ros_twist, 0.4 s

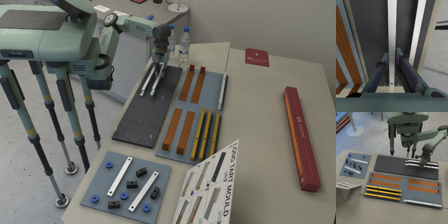R 528 106 66, 0 0 -100, -97 26 0, 13. Base. Camera 509 -1084 933, 5 72 -69, 100 -1 5

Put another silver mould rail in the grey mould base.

twist: {linear: {x: 0.000, y: 0.000, z: -0.024}, angular: {x: 0.00, y: 0.00, z: 0.00}}
gripper: {position: 0.000}
cmd_vel: {linear: {x: 0.000, y: 0.000}, angular: {z: 0.000}}
